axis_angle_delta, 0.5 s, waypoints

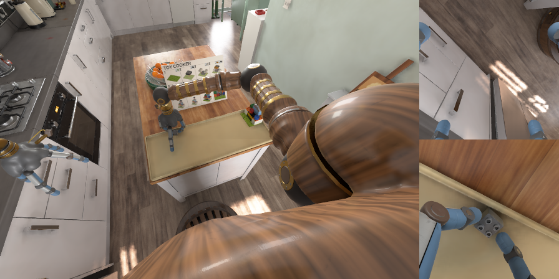R 663 -39 37, 0 0 -100, -36 -93 0, 37, tips 0 -28 179, 146 0 157, 0 28 179, -146 0 158. L 579 504 162, 0 0 -100, 0 -100 0, 195, tips 0 110 179, 110 0 179, 0 -110 179, -110 0 179. Camera 100 -26 770, 48 -22 -85, -42 -91 0

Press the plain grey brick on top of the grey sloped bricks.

right position: 0.0 0.0 -0.6; rotation: 0.10 -0.52 0.85 0.1; gripper: 2.9; thumb: 0.0 0.5 0.0; index: 0.0 0.0 0.0; middle: 0.0 -0.5 0.0; ring: -0.1 0.0 0.0
left position: 0.0 0.0 0.0; rotation: 0.68 -0.73 -0.01 0.1
